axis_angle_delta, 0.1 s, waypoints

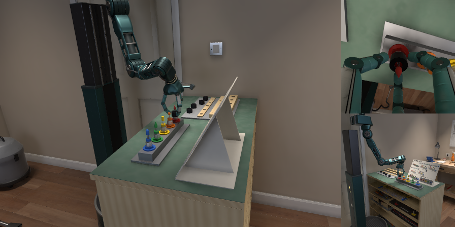R 440 -136 953, 0 0 -100, -19 -98 0, 42, tips 0 -29 153, 25 15 153, -25 15 153. Base. Camera 905 -1141 1332, -41 85 -33, 91 42 -7

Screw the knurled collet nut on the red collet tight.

position: 0.0 -0.1 0.0; rotation: 0.02 0.58 -0.81 0.3; gripper: 4.2; thumb: 0.0 0.1 -0.1; index: 0.0 0.0 0.0; middle: 0.1 -0.1 -0.1
base: 0.0 0.0 0.0
